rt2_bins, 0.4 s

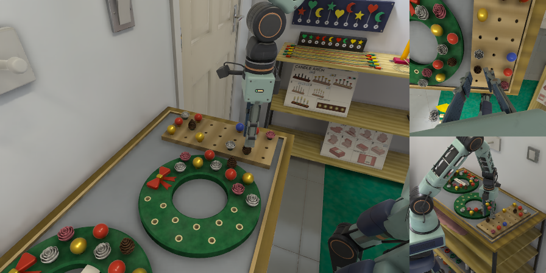R 429 114 90, 0 0 -100, 62 -79 0, 35. Base. Camera 174 592 471, 53 -61 -59, -75 -66 1

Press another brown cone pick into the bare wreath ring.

0 128 129 105 128 128 128 191 128 128 128
